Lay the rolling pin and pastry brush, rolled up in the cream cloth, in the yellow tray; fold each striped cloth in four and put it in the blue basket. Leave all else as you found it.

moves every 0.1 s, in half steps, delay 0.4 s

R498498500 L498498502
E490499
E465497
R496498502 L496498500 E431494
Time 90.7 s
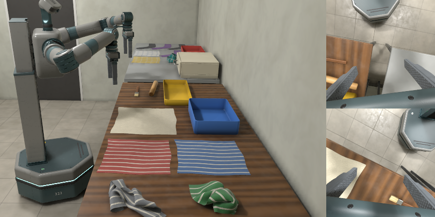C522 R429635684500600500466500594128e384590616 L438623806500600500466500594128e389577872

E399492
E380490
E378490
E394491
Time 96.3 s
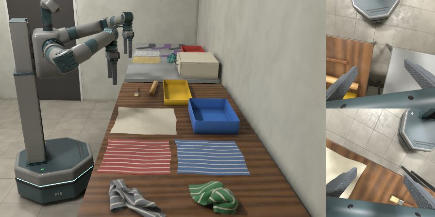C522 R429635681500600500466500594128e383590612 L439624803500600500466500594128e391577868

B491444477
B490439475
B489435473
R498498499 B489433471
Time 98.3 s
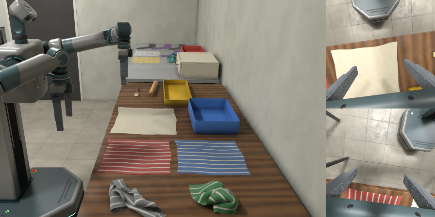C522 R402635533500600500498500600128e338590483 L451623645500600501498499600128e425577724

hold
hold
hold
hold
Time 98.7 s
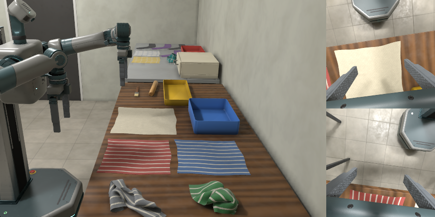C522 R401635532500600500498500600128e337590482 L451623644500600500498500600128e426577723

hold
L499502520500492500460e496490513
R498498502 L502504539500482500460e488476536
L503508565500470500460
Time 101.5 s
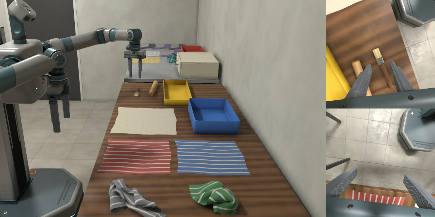C522 R401635532500600500498500600128e336591482 L459645729500600500401500516050e395587785

hold
L499506504500498500500
hold
hold
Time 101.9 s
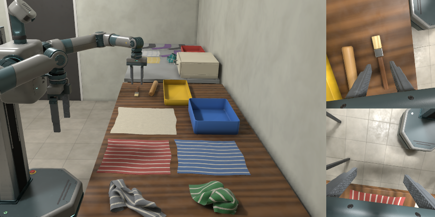C522 R401635532500600500498500600128e336591482 L461657738500600500400500500050e392593788

hold
hold
hold
L496496501
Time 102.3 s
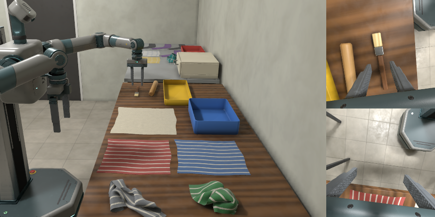C522 R401635532500600500498500600128e336591482 L461658738500600500400500500050e392593789

hold
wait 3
L498508502
L498520502
L497536504
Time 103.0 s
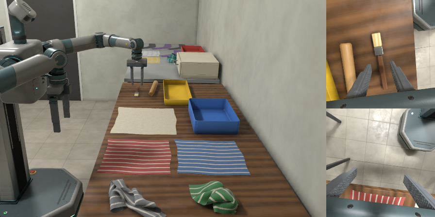C522 R401635532500600500498500600128e336591482 L460658739500600500400500500050e392593789

L499546504
L499546504
L497538504
L497522504
hold
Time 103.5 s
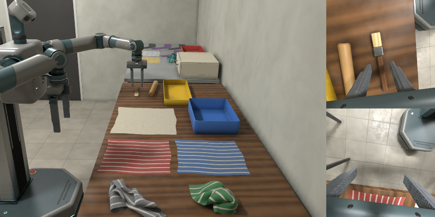C522 R401635532500600500498500600128e336591482 L460662739500600500400500500050e392596789

hold
hold
L498500500
L498502500
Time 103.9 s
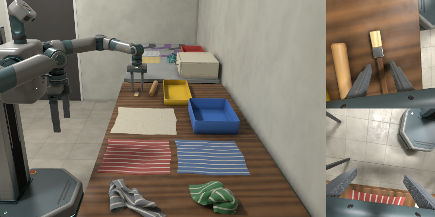C522 R401635532500600500498500600128e336591482 L460668739500600500400500500050e391598789

L498504500
L500506502
L500506502
L498508502
L498508500
L498508500
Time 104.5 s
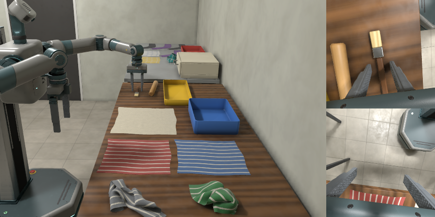C522 R401635532500600500498500600128e336591482 L460668739500600500400500500050e391598789

L498508500
L498508500
L498508502
L498506502
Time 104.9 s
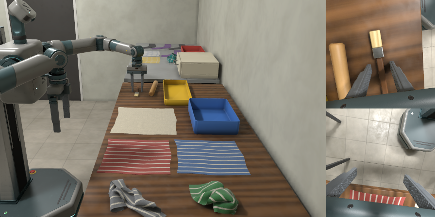C522 R401635532500600500498500600128e336591482 L460670739500600500400500500050e392599789

L498498502
hold
hold
hold
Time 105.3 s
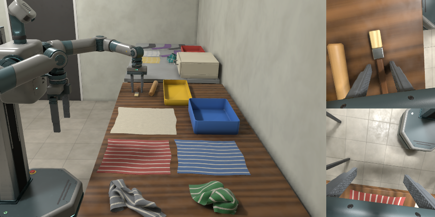C522 R401635532500600500498500600128e337591482 L460671739500600500400500500050e392599789

hold
hold
L498496500
L498492500
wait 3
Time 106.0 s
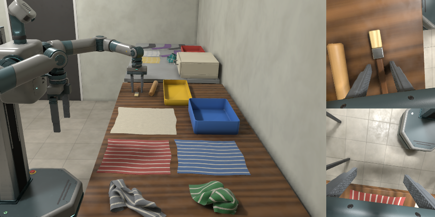C522 R401635532500600500498500600128e337591482 L460671739500600500400500500050e391599789

hold
L500498500498500500494
L500500500
L498500502500500500494
L498500502
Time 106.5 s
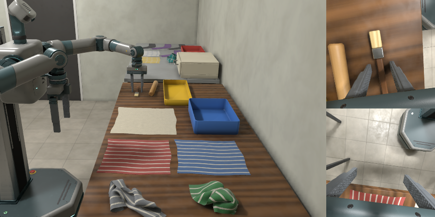C522 R401635532500600500498500600128e336591482 L460670739500600500400500500050e391599789

L498500502500500500494
hold
L498498500500500500494
hold
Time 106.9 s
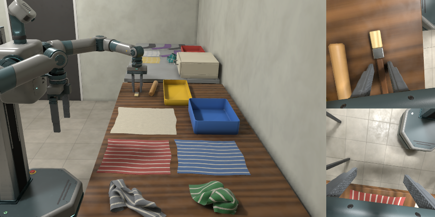C522 R401635532500600500498500600128e336591482 L460670739500600500400500500038e391599789

L498498500500500500494
hold
L498498502500500500494
hold
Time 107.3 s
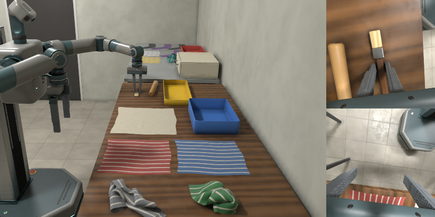C522 R401635532500600500498500600128e336591482 L460670739500600500400500500026e392599789

hold
L498498500500500498494
L498496500
L499478496
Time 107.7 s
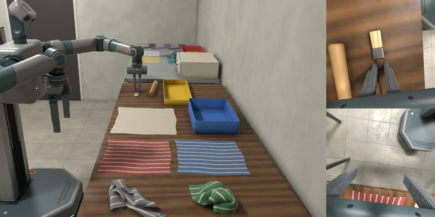C522 R401635532500600500498500600128e336591482 L460670739500600500400500500017e392599789

L500456490
L500428474
L500414455
L502424429
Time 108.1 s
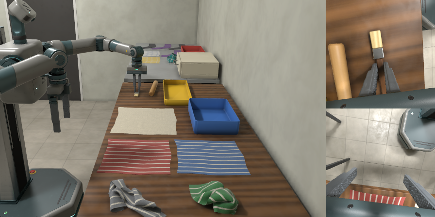C522 R401635532500600500498500600128e336591482 L460670739500600500400500500017e391599789

L504446405
L506474392
L508488384e562486433
L508494384
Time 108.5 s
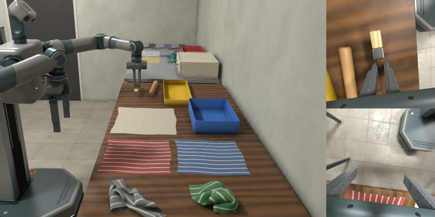C522 R401635532500600500498500600128e336591482 L461658733501600500400501500017e394594787

L506496381498500500500
L506498381
L506500381
L508500382
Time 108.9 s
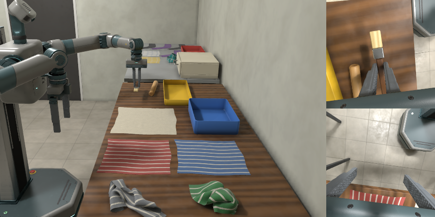C522 R401635532500600500498500600128e337590482 L462654714500600501400500500017e404591776

L506498381
L506498381
L506498383e547494405
L508498384e543494402
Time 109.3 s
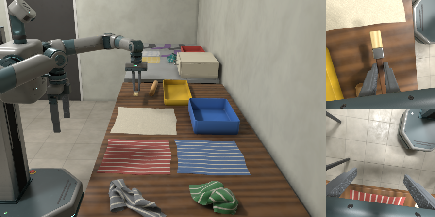C522 R401635532500600500498500600128e336590482 L463654695500600500400500499017e413591763

L508498384e540490397
L508498384e536496397
L506498383
L506498383
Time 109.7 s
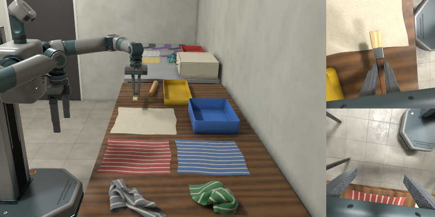C522 R401635532500600500498500600128e336590482 L464654675500600500400500499017e421590748

L506498381
L508502382
L507510386
L505532397
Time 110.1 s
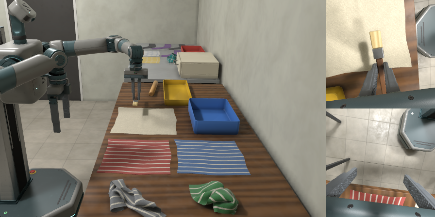C522 R401635531500600500498500600128e337590482 L466654655500600500400500499017e426589731

L503554411
L501566437
L501562460
L499542482
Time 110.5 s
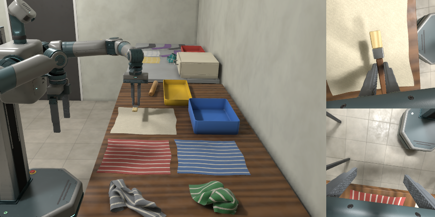C522 R401635531500600500498500600128e337590482 L467656636500600500400500500017e429591712

hold
hold
hold
hold
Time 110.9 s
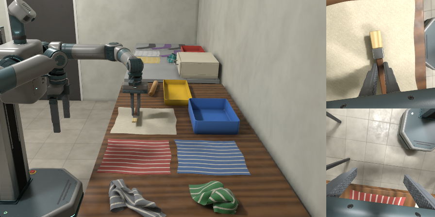C522 R401635532500600500498500600128e337590482 L467666627500600500400500500017e429597704

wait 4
L497498504
L497502504
L497504504
L498508502
L500506502
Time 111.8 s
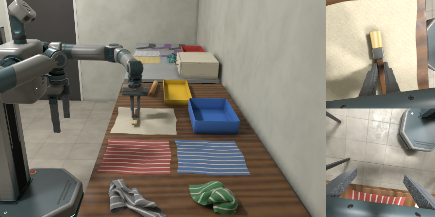C522 R401635532500600500498500600128e337590482 L467667627500600500400500500017e429597704

L500506502
L498504502
hold
L498500502
